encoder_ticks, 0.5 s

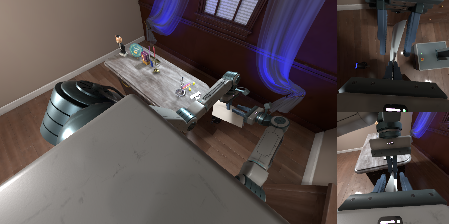R joints 28 -5 70 59 -83 -78, 673 -4 1008, 15 89 -42, 99 -17 0, 39. L joints 39 -11 61 16 -101 -90, 680 34 971, -8 -42 -91, -98 18 0, 2. Torso joints 920. Camera 105 46 1614, 37 35 -86, 68 -73 0
2363,1988,2850,2714,1103,1164,39,2486,1918,2745,2234,898,1024,2,920

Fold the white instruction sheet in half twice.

2350,2073,2932,2790,1050,1215,60,2486,1918,2745,2234,898,1023,0,920
